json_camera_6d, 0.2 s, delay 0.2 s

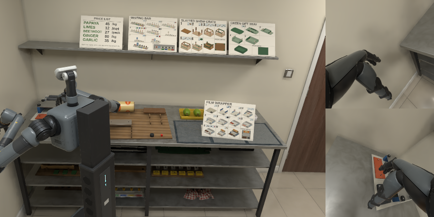R -804 -20 2084, -6 90 43, -88 -25 40, 96, tips 16 -10 123, 29 103 124, 6 104 125, -18 104 121. L -1065 192 1731, -5 90 43, 96 16 -23, 96, tips 17 9 123, 29 -103 125, 6 -103 125, -18 -103 121. Base. Camera 1131, 6 -90 -43
{"right": {"position": [-0.804, -0.020, 2.084], "rotation": [-0.471, 0.357, -0.807, -0.880, -0.250, 0.403], "gripper": 0.096, "thumb": [0.016, -0.010, 0.123], "index": [0.029, 0.103, 0.124], "middle": [0.006, 0.104, 0.125], "ring": [-0.018, 0.104, 0.121]}, "left": {"position": [-1.065, 0.192, 1.731], "rotation": [0.279, -0.396, 0.875, 0.959, 0.164, -0.232], "gripper": 0.096, "thumb": [0.017, 0.009, 0.123], "index": [0.029, -0.103, 0.125], "middle": [0.006, -0.103, 0.125], "ring": [-0.018, -0.103, 0.121]}, "base": [0.000, 0.000, 0.000]}

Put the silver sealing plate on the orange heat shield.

{"right": {"position": [-0.803, -0.020, 2.086], "rotation": [-0.471, 0.356, -0.807, -0.880, -0.250, 0.403], "gripper": 0.095, "thumb": [0.016, -0.010, 0.123], "index": [0.029, 0.103, 0.125], "middle": [0.006, 0.103, 0.125], "ring": [-0.018, 0.104, 0.121]}, "left": {"position": [-1.065, 0.191, 1.733], "rotation": [0.279, -0.395, 0.875, 0.959, 0.164, -0.232], "gripper": 0.096, "thumb": [0.016, 0.010, 0.123], "index": [0.029, -0.103, 0.125], "middle": [0.006, -0.104, 0.125], "ring": [-0.018, -0.102, 0.121]}, "base": [0.000, 0.000, -0.092]}
